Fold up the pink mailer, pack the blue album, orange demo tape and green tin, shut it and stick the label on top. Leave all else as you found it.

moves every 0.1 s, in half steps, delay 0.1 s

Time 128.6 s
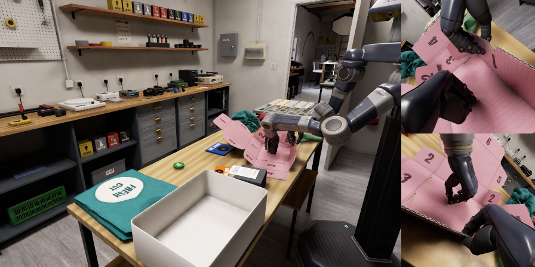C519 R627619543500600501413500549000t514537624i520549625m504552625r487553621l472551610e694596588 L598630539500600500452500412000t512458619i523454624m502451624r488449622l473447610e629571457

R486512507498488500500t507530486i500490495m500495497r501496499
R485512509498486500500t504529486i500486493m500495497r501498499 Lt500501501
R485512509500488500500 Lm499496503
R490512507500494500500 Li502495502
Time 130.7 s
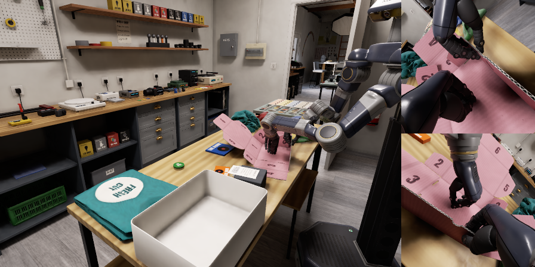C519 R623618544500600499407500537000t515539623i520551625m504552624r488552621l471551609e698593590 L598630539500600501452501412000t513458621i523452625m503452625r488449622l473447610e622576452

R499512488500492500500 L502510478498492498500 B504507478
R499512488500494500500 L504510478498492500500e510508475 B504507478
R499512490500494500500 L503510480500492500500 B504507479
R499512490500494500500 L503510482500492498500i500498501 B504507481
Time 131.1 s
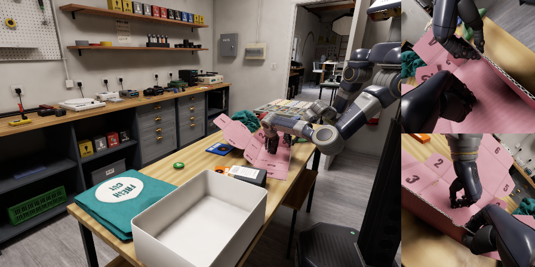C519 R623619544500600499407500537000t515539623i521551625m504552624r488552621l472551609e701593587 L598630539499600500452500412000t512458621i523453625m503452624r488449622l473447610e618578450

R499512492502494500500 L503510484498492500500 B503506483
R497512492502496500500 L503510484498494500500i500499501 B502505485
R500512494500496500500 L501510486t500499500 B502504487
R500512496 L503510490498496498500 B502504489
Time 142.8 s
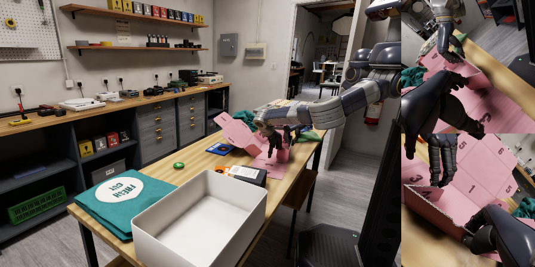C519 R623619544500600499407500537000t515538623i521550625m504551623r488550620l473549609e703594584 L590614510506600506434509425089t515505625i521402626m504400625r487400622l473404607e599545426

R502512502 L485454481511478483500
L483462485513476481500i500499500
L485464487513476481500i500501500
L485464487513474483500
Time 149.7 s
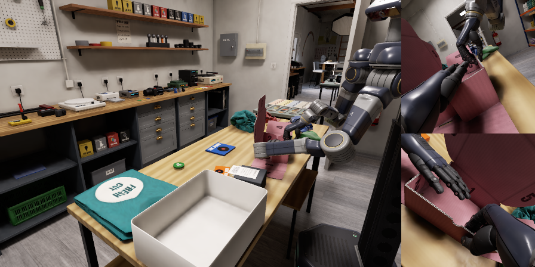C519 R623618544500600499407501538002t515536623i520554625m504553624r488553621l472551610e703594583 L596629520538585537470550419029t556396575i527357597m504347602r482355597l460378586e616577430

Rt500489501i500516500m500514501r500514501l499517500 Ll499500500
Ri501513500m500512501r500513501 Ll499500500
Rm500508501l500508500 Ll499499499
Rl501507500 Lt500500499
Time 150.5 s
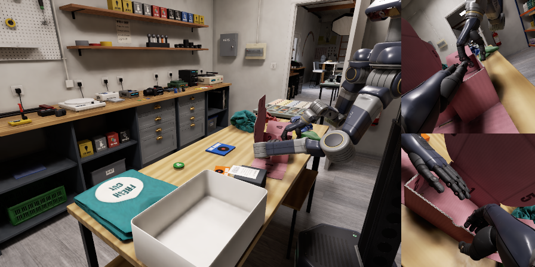C519 R623618544500600499407501538030t515524624i521569625m504569625r488569622l473572609e703594583 L596629520538584537470550419029t555396574i527357597m504347602r482355597l460377585e616576430

R504476500 Ll499501500
R506432502 Lt500500501l499501500
R509424507500492502500 Lt500500501
R513450517500480504500 Lt501501501l500502501
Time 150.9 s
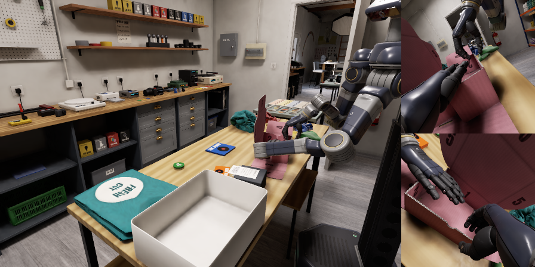C519 R624609544500600499407500537030t515524624i521569625m504569625r488569622l473572609e701595580 L596630520538585537470550419029t556396574i527357597m504347602r482355597l460377584e616577430

R514474529502470506500 Ll500501500
R515486535500466506500 Ll500499499
R515490537500466506500 Ll500498498
R517492535500466506500 Ll500498498
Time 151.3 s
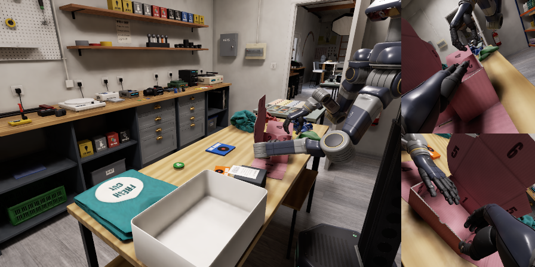C519 R626603551496600500401496515030t515524624i521569625m504569625r488569622l473572609e706591590 L596630520538584537470550419029t556396575i527357597m504347602r482355597l460377583e616577430

R516492533500466506500 Ll500502503
R515492535498466506500
R515490535499466508500 Ll500503504
R515490535501466508500 Ll500501502
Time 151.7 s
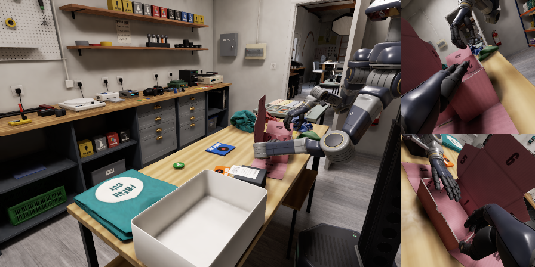C519 R629601558491600498401491489030t515524624i521569625m504569625r488569622l473572609e719579604 L596629520538584537470550419029t556396575i527357597m504347602r482355597l460377585e616577430

R515490535500464506500t500492500i500508500m500509500r500509500l499508500 Lt500500499l500501502
R511486539498464506500t500485500i500515500m500515500r500515500l499515500
R507480544496466506500 Lt500500499
R507474546496466504500i500508500e524422528 Lt499500500l499501501
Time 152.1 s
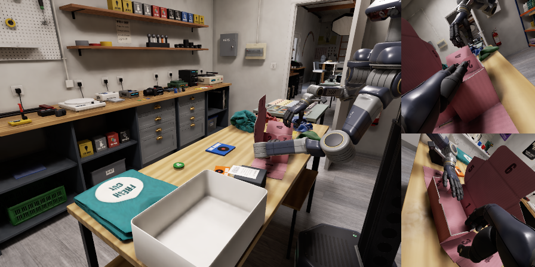C519 R632599567487599496408486463050t515515625i521580625m504580625r488580622l472583610e731561614 L596629520538584537470550419029t555396574i527357597m504347602r482355597l461378586e616577430

R505470548494466504500e517446515
R503468548494466506500e512472505
R503468548494466506500e504492502 Lt501500500
R503468546494466506500
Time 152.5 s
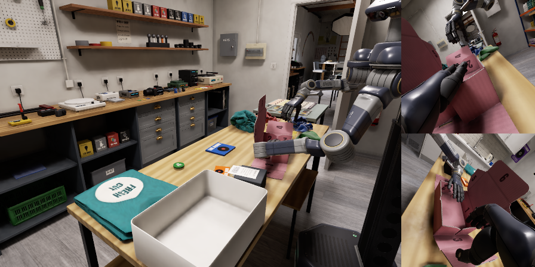C519 R633592578485598489421481442060t515509624i521584625m504584625r488584622l472587609e735548618 L596629520538585537470550419029t554396574i527357597m504347602r482355597l460378587e616576430

R502474552496466506500 Ll499500500
R503486562496466504500 Lt501500501l500500499
R501502574496468502500e469506510
R500520586496472502500e461502513 Lt502501501l500499499
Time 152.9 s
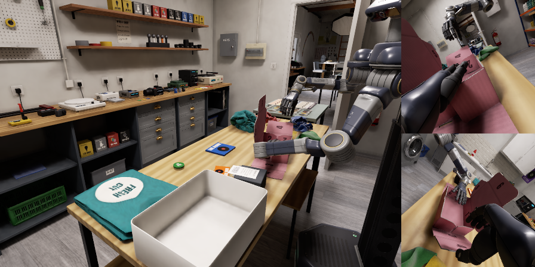C519 R634588590484597482439476425060t515509624i521584625m504584625r488584622l472587609e732550618 L596629520538585537469550419029t555396574i527357597m504347602r482355597l460378586e616577430

R501532594496476502500e455504513 Lt498500500
R499534598498476502500e447504514 Lt497499500
R500526576500482502500e451498514 L502512498
R500512534500492500500 Lt501500500l499500500
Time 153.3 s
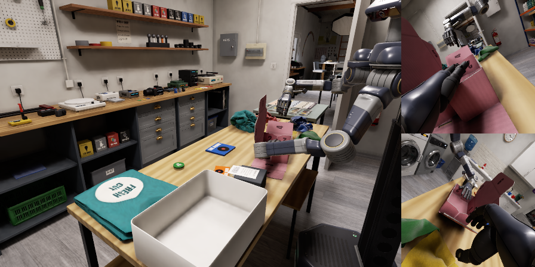C519 R634594611486596476454472415060t515509624i521584625m504584625r488584622l472587609e723551621 L596630520538585537469550419029t555396574i527357597m504347602r482355597l460376585e616577430

Lt501500500
Lt504502500
R500500498 Lt503502500l500500499
hold
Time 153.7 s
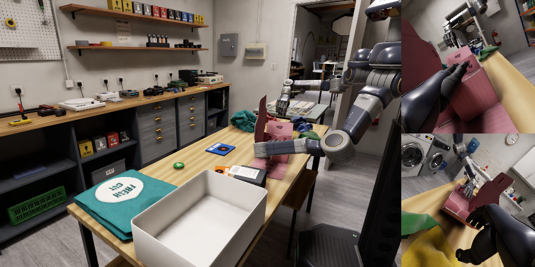C519 R635595613487596476456472415060t515509624i521584625m504584625r488584622l472587609e720551622 L596630520538585537469550419029t555396574i527357597m504347602r482355597l460376584e616577430

Lt502501500l500501501
Lt504502500
Lt504502500
R500516496 Ll500502502
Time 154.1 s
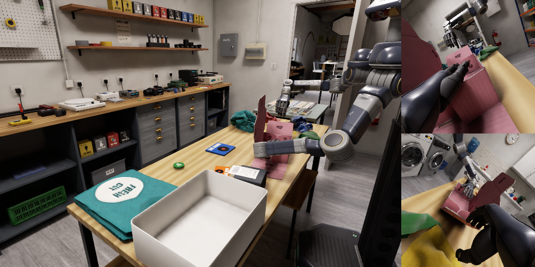C519 R635595613487596476456472415060t515509624i521584625m504584625r488584622l472587609e720551622 L596629520538585537470550419030t558397574i527357597m504347602r482355597l460376584e616576430

R497540490 Lt502500500l500502502
R495556486 Lt499499500l500502502
R493560488e489522493
R495560488 Lt497499500l500502502
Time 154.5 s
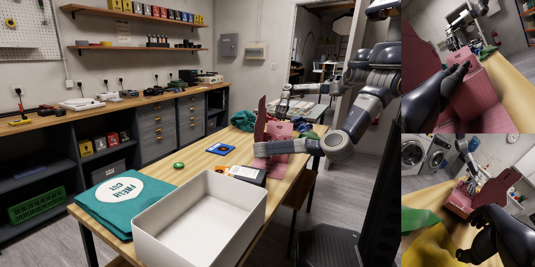C519 R634604611487596476456472415060t515509624i521584625m504584625r488584622l472587609e719555620 L596629520538585537469550419030t559397574i527357597m504347602r482355597l460378586e616576430

R495558486 Lt497499500l500501501
R490544477498500500500
R483524461496500502500 Lt498499500l499500500
R480510451494500504500e493516492 Lt498499500
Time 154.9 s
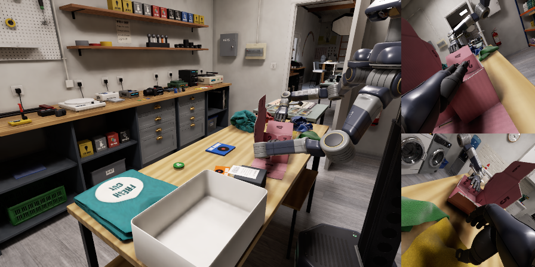C519 R632615607487596474456471415060t515509624i521584625m504584625r488584622l472587609e717560618 L596630520538585537470550419029t555396574i527357597m504347602r482355597l461379586e616577430

R478506449492500505500t500502500i500499500m500499500r500499500e491516493 Lt498499500l499499500
R480500451486500507500t500504500i500498500r500498500l500497500e491522489 Lt500500501
R481494453481500509500t501511499i500494500m500497500e491528485
R480488451477500512500t501518498i500490500m501495500e491530481 Ll500502502
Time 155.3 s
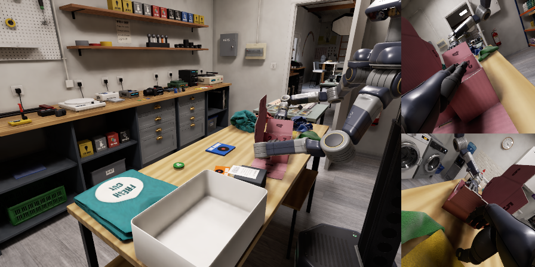C519 R627616597482593467458462418056t515512624i521583625m504583625r488583622l472585610e715564616 L596630520538585537469550419028t554395574i527357597m504347602r482355597l460377585e616577430

R478484445473500514500t500498500i500500501m500499500e488534477 Lt499500500l500503503
R476484448479500512500i500503500m500501500e489528481 Lt501500500
R479486453490500505500e491516491 Ll500500499
R483488455e492508497 Lt503501500
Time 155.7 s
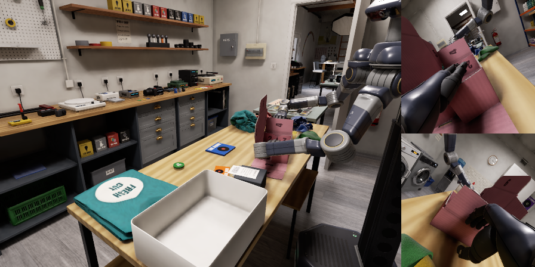C519 R621613585475584452462446425051t515514624i521581626m504581625r488582622l472584609e713571612 L596630520538585537469550419028t554396575i527357597m504347602r482355597l460379588e616577430

R483490457e492504497 Ll499498497
R483492459502500500500m500502500e490502499
R483496463504500498500 Lt501501500
R483500463506500498500 Lt502501500l500499499
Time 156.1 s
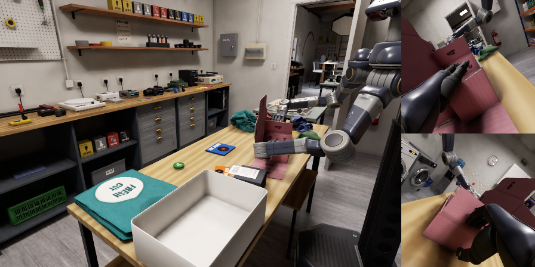C519 R617611577475585453461447425052t515512624i521578625m504581625r488582622l472584609e712572611 L596630520538585537469550419029t556396575i527357597m504347602r482355597l460377584e616577430

R483502461508500497500i500505500 Lt501500500
R483504459508500495500i500506501
R483504459508500495500t500501500i500504501m500501501 Ll500500501
R486508467512500495500t500503500i500502501m500500501r500497500l500498500e479486512 Lt500500499
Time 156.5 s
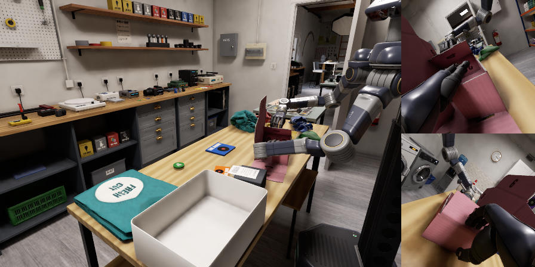C519 R614610570477587457460451423052t515512624i521577625m504581625r488582622l472584609e709572612 L596630520538584538470550419030t557397574i527357597m504347602r482355597l460376583e616577430

R490514479518500493500t500509499i500500501m500498500 Lt499500500l500501502
R495518486521500490500t500502500i500505501m500498500 Lt499500500
R495522488523500488500i500503501m500499500 Lt499500500l501503503
R497522490525500488500t500500501i500499500r499497500l500496500 Ll501503503
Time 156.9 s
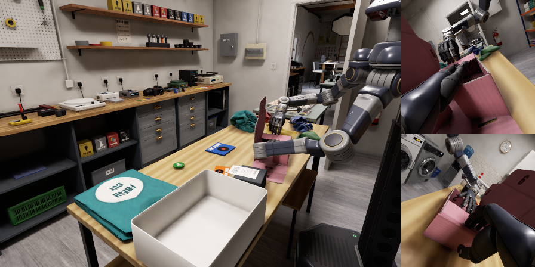C519 R612612566482593467458462418047t515517624i521578625m504580625r488580622l472582609e705568615 L596630520539584537470550418029t555396574i527357597m504347602r482355597l460377585e616576431

R500522496525500488500t501507499i500494499m500498500r499493500l500493500 Lt499499500
R502522500523500488500 Ll500499498
R502524502523500488500t500506499i500495500r500499500l500496500 Ll499498497
R502528506521500490500r501498500e475470514 Lt502501500
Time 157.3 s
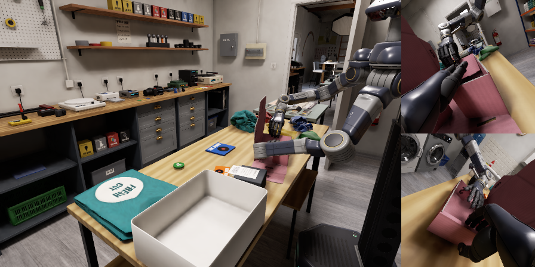C519 R612615565490598482456479413041t516522623i521576625m504579625r487576622l472576609e699562618 L596630520538584537470550418028t554395574i527357597m504347602r482355597l461379586e616576430

R505532512516500493500r501498500 Ll499500500
R507534516510500495500t500503500i500493500m500497500r500498500
R507536518t500504500l500499500 Lt502501501l500500501
R507534518504502498500t500506499i500492499m500496500l500499500 Lt502501501
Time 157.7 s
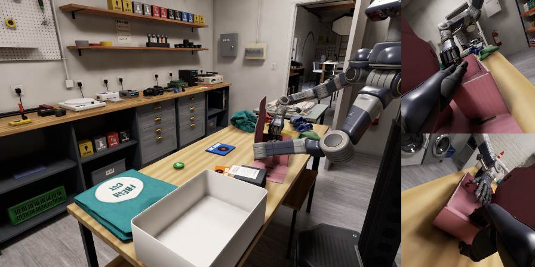C519 R612620566494599490455488411037t515524623i521575625m504577625r487577622l472577609e696559620 L596630520539584537470550419029t555396574i527357597m504347602r482355597l460378585e616577430

R507530518t500507499i500491499m500496500l500499500 Ll500499499
R507524516t500507499i499490499m500495500l500499500 Lt502501500l500499499
R505516514t501506499i499489499r500497499
Rt501506499i499489498m500494499
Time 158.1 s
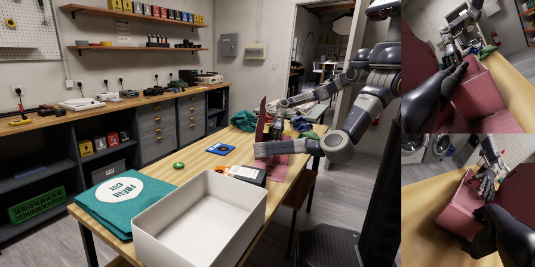C519 R613624567494599490455488411027t516532622i521574626m504576625r487577622l472577609e697561618 L596630520539585537469549419029t556396575i527357597m504347602r482355597l460376584e616576430

Rt501505499i500488498 Ll500501501
Rt500504499 Ll500502502
Rt500504499i500488498l500499500
Rt500504498i500487497m500495499 Ll500501500
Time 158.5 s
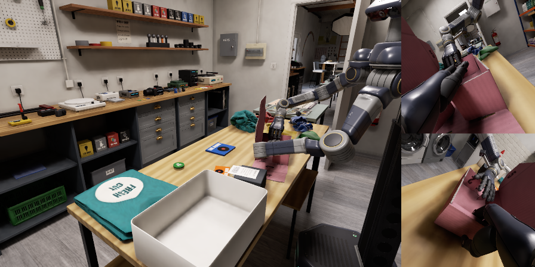C519 R613625567494599490455488411020t516538621i521572626m504574625r487576621l472577609e697562618 L596630520539585537469549419029t556396574i527357597m504347602r482355597l460377585e616576431

Rt500504498m500494499r501498500l500499500
Rt500506498i499485497m500492499r501498500l500499500
Rt500506498i499486497r500498500l500499500 Ll500499499
R503506510500496496500t501506498i499485497m501493499r500498500l500499500 Lt500501500l499499499
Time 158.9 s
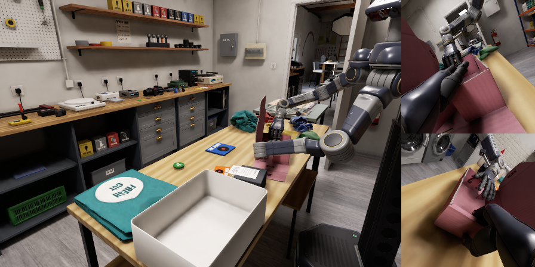C519 R613625567494599490455488412012t516542620i521568625m504571625r488574621l472576609e697562618 L596630520539585537469549419030t557397574i527357597m504347602r482355597l460377584e616576431

R501506508493488488500t501508497i500485496m501493498r500498500l500499500 Lt500501500
R498506504487480483500t501509496i500484496r500497500l500499500 Lt500500499
R498504498483478481500t501511496m500494499l500499500 Lt501500500l500500501
R500502496485482485500t501512495i499486496r500497500l500498500 Lt505501500l500501501
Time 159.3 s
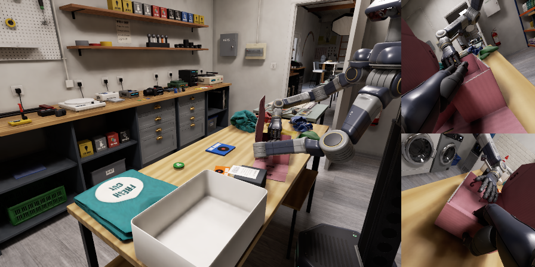C519 R612625567504598482463485408005t517543619i521563624m504565623r488571621l473575609e691562617 L596630521539585536469549419029t555396574i527357597m504347602r482355597l460376583e616576431

R502500494t501513495m500496500r500497500 Lt504501500l500502503
Rt500508498i500490498m500498500r500498500 Lt499500500l500503503
Rt499504499i500493498m500500501l500499500 Lt496499500l500502503
Rt500513495i500489497m500499500r500498500l500499500
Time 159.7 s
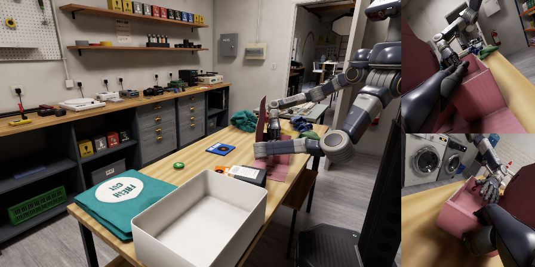C519 R613625567509597478467482407004t517542620i521562625m504562624r488568621l473573609e686563616 L596630521538585537469549419029t556396574i527357597m504347602r482355597l460378586e616577430

R502502498500498498500t501520490i500486495m500497498r500497499l500498500 Lt498499500
Rm500496498e492494501
Rt501521490i499483494m500494498r500497500l500498500 Lt498499500
Rl500498500 Lt499500500
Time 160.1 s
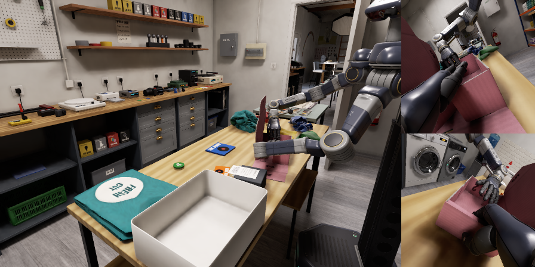C519 R613625567510597478467482407003t517543620i522562625m504562624r488565620l473571609e686562616 L596630521538585537469549419028t553395574i527357597m504347602r482355597l460378587e616576430

Lt500501501
Rr500498500l500498500
Lt500500501
R500502496500500500500m500495498r500497499l500498500
hold
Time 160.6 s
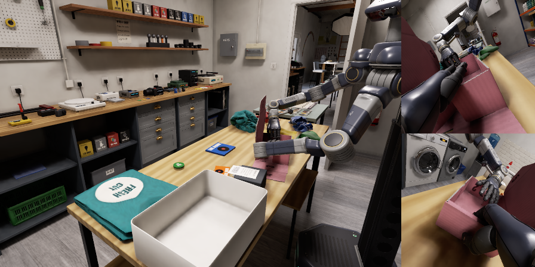C519 R613625567510597478468482407003t517543621i520562625m504561624r488562621l473569609e685562616 L596630521538585537469549419028t552395575i527357597m504347602r482355597l460378587e616576430

Lt501501500l501500500
Rt501521489r500499500l500498500 Lt501501499
Lt503501499l500500499
R500500498
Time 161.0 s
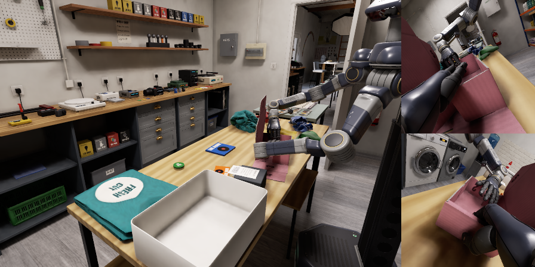C519 R613625567510597477467482407003t517543621i520561625m504561624r488561620l473567609e685562616 L596630521538585537469549419028t552395575i527357597m504347602r482355597l461378586e616577430

Rt500521489l500498500 Ll499500499
Lt501501500
Ll500501501
R500500498m501496498r500498500l500498500 Lt500500501l500501501
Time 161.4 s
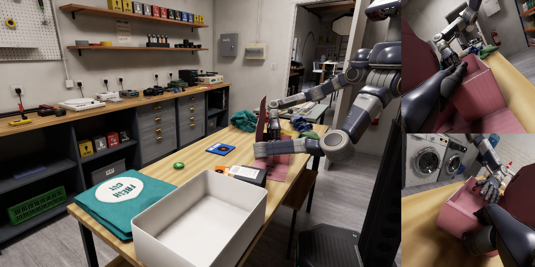C519 R613625567510597477468482407003t517544621i520562626m504561624r488561621l473565609e686562616 L596630521538585537469549418029t554396574i527357597m504347602r482355597l460378585e616576430

hold
hold
Lt497499500
Rr500498499l500498500 Ll499500501
